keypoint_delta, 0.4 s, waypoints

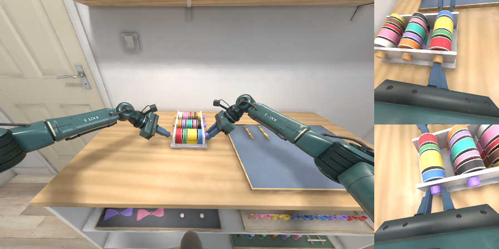R 99 362 462, -64 77 2, 3 -1 100, 23. L -94 363 469, 71 67 19, -3 30 -95, 0. Base. Head 1 33. Camera 1191, 0 55 84, 100 0 0

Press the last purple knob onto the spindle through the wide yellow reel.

R488501500501500522500500476 L510501499502500498501497506 B500500500
